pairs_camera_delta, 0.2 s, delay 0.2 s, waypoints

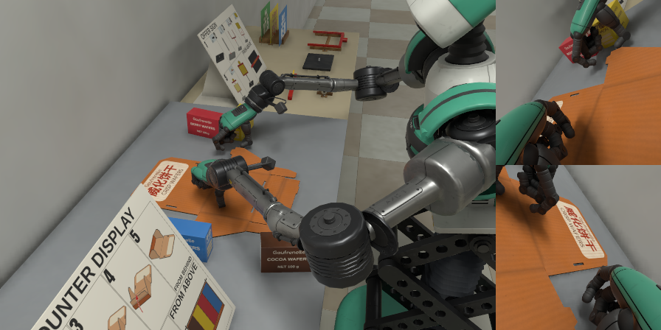R -45 -43 1283, -11 83 55, -91 13 -39, 30, tips 14 16 107, 16 77 108, 6 44 74, -10 40 66, -21 39 60. L -84 70 1120, -11 68 72, 37 70 -61, 31, tips 16 -15 107, 16 -77 108, 6 -44 74, -10 -41 66, -21 -39 60. Base. Camera 683, -1 -83 -55

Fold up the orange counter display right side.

R: position x=-7 y=-23 z=-38 rotation rx=-5.2 ry=-1.3 rz=+1.0 grip=-1 thumb thumb_x=+3 thumb_y=+1 thumb_z=-1 index index_x=+0 index_y=-1 index_z=+0 middle middle_x=+0 middle_y=+0 middle_z=-1 ring ring_x=+0 ring_y=+0 ring_z=+1 little little_x=+0 little_y=+0 little_z=+0 | L: position x=+0 y=+12 z=+6 rotation rx=+1.0 ry=+0.3 rz=+0.0 grip=+3 thumb thumb_x=+1 thumb_y=+5 thumb_z=-1 index index_x=-1 index_y=-1 index_z=+0 middle middle_x=+0 middle_y=+0 middle_z=+0 ring ring_x=+0 ring_y=+0 ring_z=+0 little little_x=+0 little_y=+1 little_z=+0 | base forward=+0 left=+0 turn_left=+0.0
